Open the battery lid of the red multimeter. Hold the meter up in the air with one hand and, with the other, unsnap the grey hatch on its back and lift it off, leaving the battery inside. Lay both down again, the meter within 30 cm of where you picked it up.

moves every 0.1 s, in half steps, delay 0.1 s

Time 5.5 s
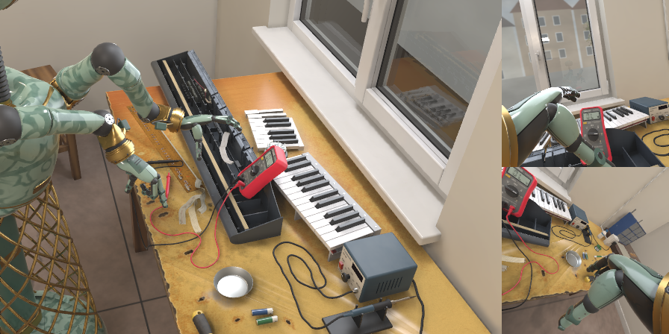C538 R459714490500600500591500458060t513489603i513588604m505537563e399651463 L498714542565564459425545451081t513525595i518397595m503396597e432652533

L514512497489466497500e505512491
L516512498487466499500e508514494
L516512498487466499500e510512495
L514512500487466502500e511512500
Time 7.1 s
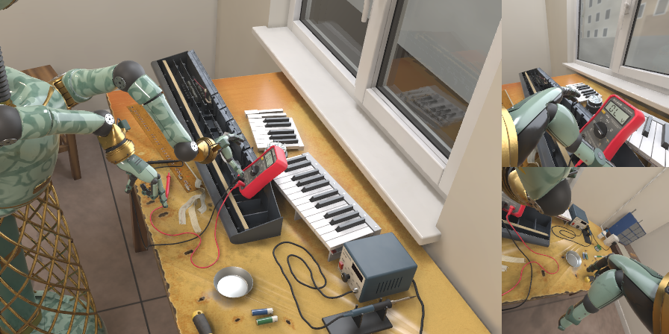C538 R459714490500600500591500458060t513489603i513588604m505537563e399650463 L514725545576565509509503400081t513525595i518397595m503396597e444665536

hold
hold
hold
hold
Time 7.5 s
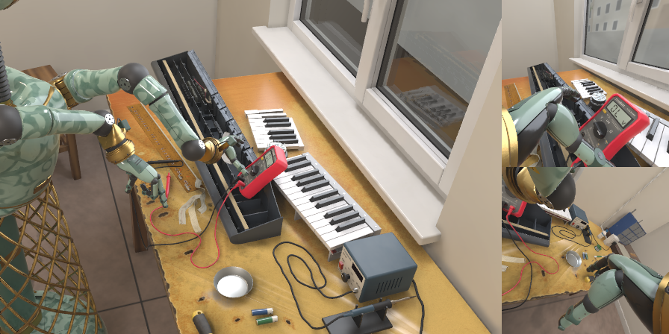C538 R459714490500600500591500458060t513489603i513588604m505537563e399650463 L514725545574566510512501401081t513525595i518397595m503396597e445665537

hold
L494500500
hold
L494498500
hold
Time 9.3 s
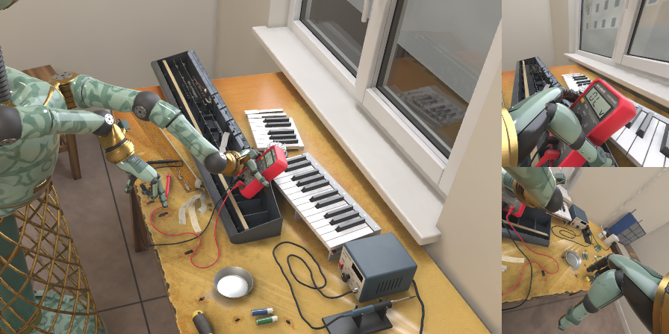C538 R459714490500600500591500458060t513489603i513588604m505537563e399650463 L528736547575566509512500401081t513515601i518406601m503404601e451684539

Lt500502500i500496499m500504503
Lt500499501i500496498m500505502
Lt500497502m500506501
Lt500495502m500505500
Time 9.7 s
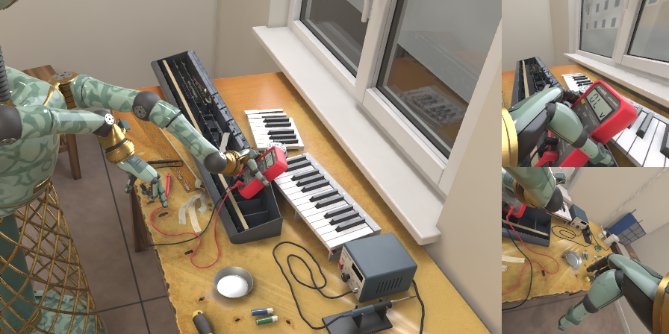C538 R459714490500600500591500458060t513489603i513588604m505537563e399650463 L528736548575565509512500401081t513513602i518406602m503409605e451684539

Lt500495502m500505500
Lt500494502i500504502m500502501
Lt500480504i500513504m500508501
Lt501465503i500522505m500513501
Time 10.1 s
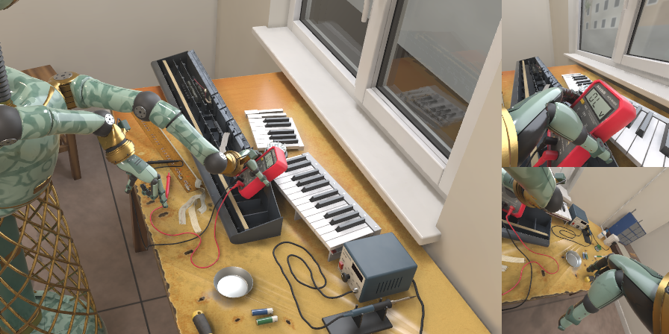C538 R459714490500600500591500458060t513489603i513588604m505537563e399650463 L528736547575566509512500401081t513510604i517406602m503412605e451684539

Lt501460501i500523504m500516500
Lt501461500i499523504m501520499
Lt501464499i499523504m501521499
hold
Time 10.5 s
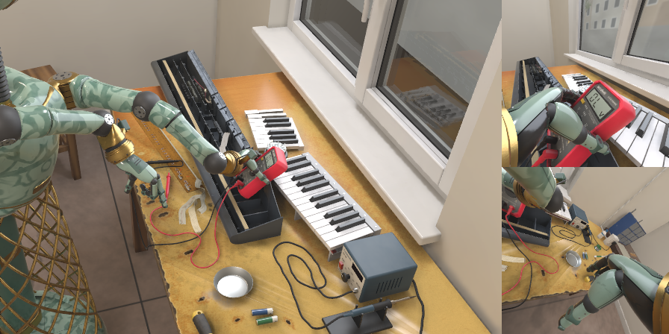C538 R458714490500600500591500458060t513489603i513588604m505537563e399650463 L528736547575565509512500401077t513502605i518411603m503413605e451684539

hold
R501486501501496493500t500508501i500493500 L486474500
R509470503504492487500t500511498i500488494 L476448496499502499500
R506464503505490483500t500511495i500488492 L470440494497510489500
R501464501506490479500i500496494 L467444491494518478500
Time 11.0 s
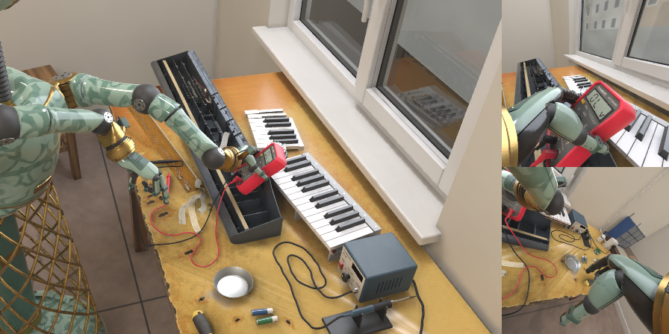C538 R460711491504600501592497461050t513496604i513580605m505537563e398649462 L526731547575565508511499401077t512502605i518412603m503413605e450677539

R503468503506488479500t500504494i500499496 L469454492489520473500
R506470503508488480500t500503499i500498499 L472466495487522473500e470456485
R509470503508488480500t500507500i500493498m500500498 L476472496485522475500
R509470503508488480500t500501498i500500499m500500499 L479474496484520476500
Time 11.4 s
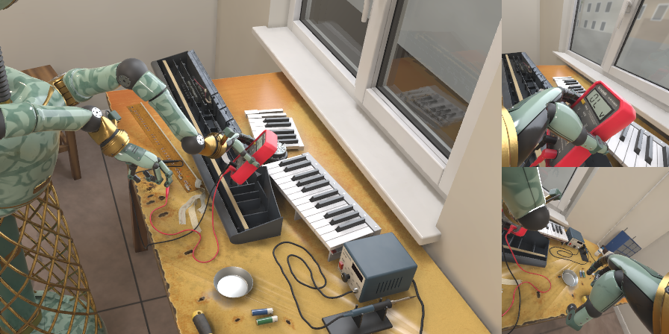C538 R462704491519598507594484469039t513503598i513574597m505537563e393647458 L521721545586550491495491401077t512502605i518412603m503413605e443662537

R509470503508488480500i500502500m500500501 L479476494482520478500
R507472504508486483500m500500501 L476476494481520479500
R507472504508486483500 L476474494478522479500
R507472504509486481500 L477476492477522481500
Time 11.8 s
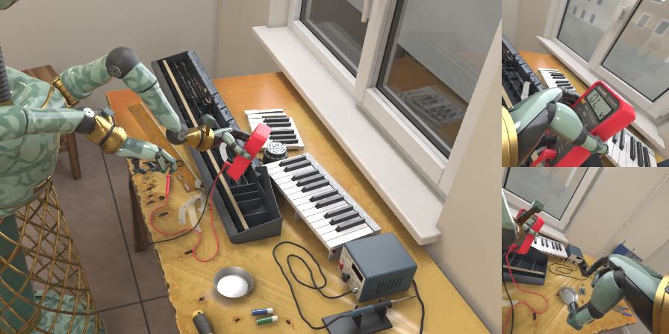C538 R466697492532594515593472477037t513505596i513574597m505536562e390647454 L517715543590533471477480405077t512502605i518412603m503413605e438655538

R507472504509486481500 L479478491478524482500t503466500
R507472504511486483500 L480478489478524482500
R507474504509486484500 L478478488477524484500
R507474504509484484500 L477478486476526485500
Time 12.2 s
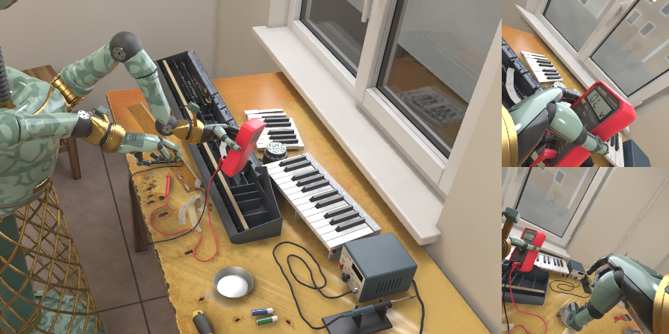C538 R468691494542587525591461484038t513505596i513574597m505537562e389648449 L512710541586514451457469415077t512502605i518412603m503413605e439651549

R509474505509484484500 L478480488477526486500
R509474505509484484500 L478482488478526488500
R507476507509482484500 L478482488478528488500
R507478507510482487500 L478482488478528488500
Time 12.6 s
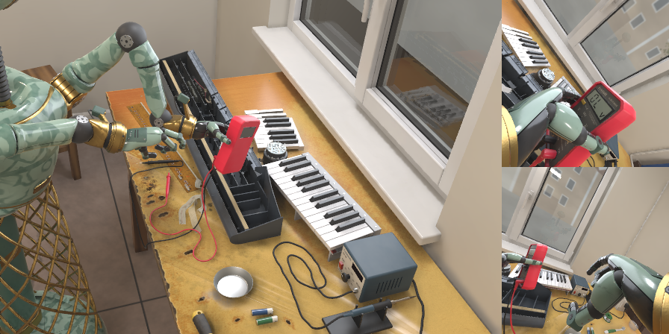C538 R471685496548580536587451492038t513505596i513574597m505537562e389652444 L508705538575495434438460432077t512503605i518412603m503414605e440651561

R509478508510482487500 L478482488477528489500
R509480508508480488500 L480484486479530491500
R507480510507480487500 L480484486480530489500
R507482510507480487500 L480484486483530489500
